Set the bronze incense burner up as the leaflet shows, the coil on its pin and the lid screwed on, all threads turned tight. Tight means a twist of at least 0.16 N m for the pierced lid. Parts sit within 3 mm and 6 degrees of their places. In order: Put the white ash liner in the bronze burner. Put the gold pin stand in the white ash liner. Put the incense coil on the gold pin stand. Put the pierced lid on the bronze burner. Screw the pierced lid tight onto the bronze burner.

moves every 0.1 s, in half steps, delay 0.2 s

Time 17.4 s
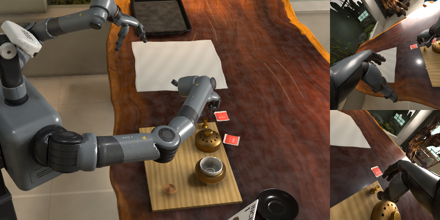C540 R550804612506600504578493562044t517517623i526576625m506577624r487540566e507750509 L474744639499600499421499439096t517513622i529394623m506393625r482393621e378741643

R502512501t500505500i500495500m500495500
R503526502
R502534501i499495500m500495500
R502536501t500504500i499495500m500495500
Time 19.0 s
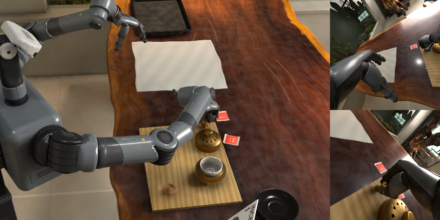C540 R550815613506600505578493562008t517530624i524554625m506555625r487540566e505755511 L474744639499600499421499439096t517513622i529394623m506393625r482393621e378741643

Rt501507498i500496498m500499498r500501499
Rt501511497i499494498m500498498r500500497
R500496500t501511498i499493498
R500476500r500500497
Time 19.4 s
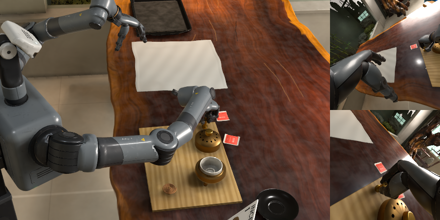C540 R551815613506600504578493562005t517532623i524554625m506553623r487540565e505755511 L474744639499600499421499439096t517513622i529394623m506393625r482393621e378741643

R498452499t501508498r500500497e506488490
R499426494t502506498r500500497
R500414486r500500497
R500426458500504500500t502507498r500500497
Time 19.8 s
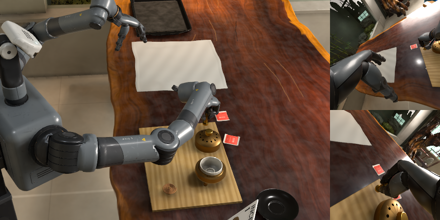C540 R550806612506600505578492562005t516532623i524554625m506553623r487540561e506752509 L474744639499600499421499439096t517513622i529394623m506393625r482393621e378741643

R499452426500508500500t502509497
R497474406500510500500t502510497i499493497m500498499r500501498
R497490399500510500500
R497496399499510502500i499492497r500501499
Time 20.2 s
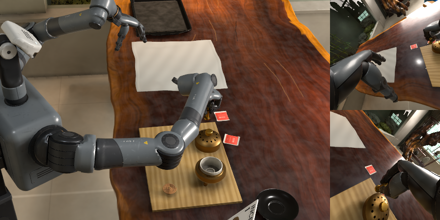C540 R550794598507600505581491558004t517532623i524554625m506552623r487540558e511746494 L474744639499600499421499439096t517513622i529394623m506393625r482393621e378741643

R497498399499510502500r500501499
R497498399499508502500
R497498399499508502500
R498498397499510502500
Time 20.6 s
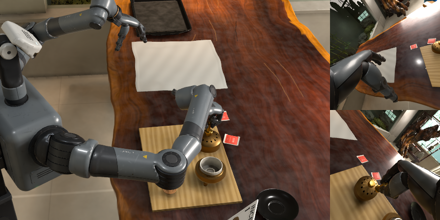C540 R550793579508600504585491552004t517532623i524554625m506552623r487542557e511744478 L474744639499600499421499439096t517513622i529394623m506393625r482393621e378741643

R498500397499510502500
R497498404499510502500
R496498412499508502500
R498502435499506502500
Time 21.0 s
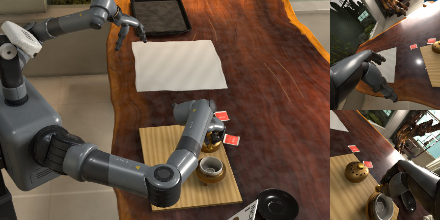C540 R549793554508600504589492545004t517532623i524554625m506552623r487542557e505737454 L474744639499600499421499439096t517513622i529394623m506393625r482393621e378741643

R499506460
R500506481500502500500
hold
hold
